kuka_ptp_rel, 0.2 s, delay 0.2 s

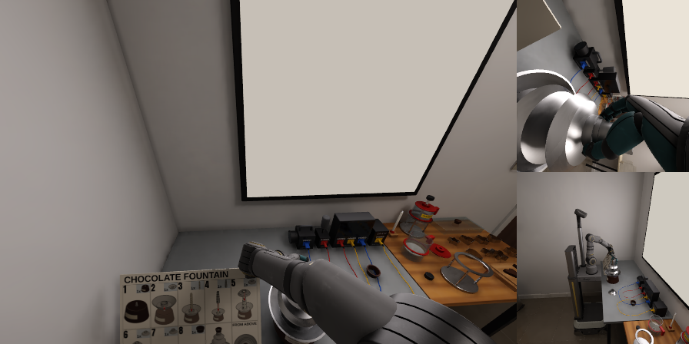R joints -30 -5 2 132 -50 78 77, 324 2 251, -34 -51 -79, 82 -57 1, 47, tips 14 11 105, 18 67 107, 4 76 105. Torso joints 583. Base. Camera 30 154 783, 88 -5 -47, -6 -100 0

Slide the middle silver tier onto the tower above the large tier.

PTP_REL {A1 0.02, A2 0.61, A3 0.05, A4 0.39, A5 -0.19, A6 -0.62, A7 0.82}
GRIP(32.6)
